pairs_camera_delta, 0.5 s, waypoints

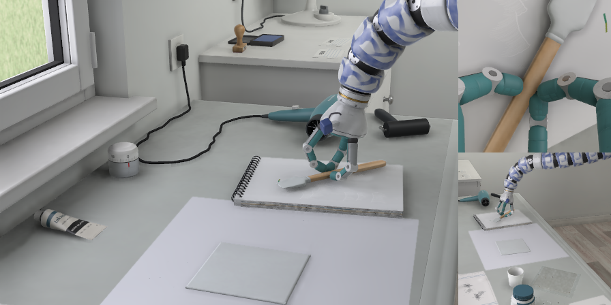R 193 42 1421, -26 90 34, -43 -42 79, 10, tips 0 -21 133, 10 7 131, -3 6 133. Camera 1300, -2 -94 -34

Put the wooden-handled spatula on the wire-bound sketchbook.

position x=+1 y=+8 z=+3 grip=-10 thumb thumb_x=+0 thumb_y=+10 thumb_z=-6 index index_x=-8 index_y=-6 index_z=-7 middle middle_x=+10 middle_y=-10 middle_z=-11
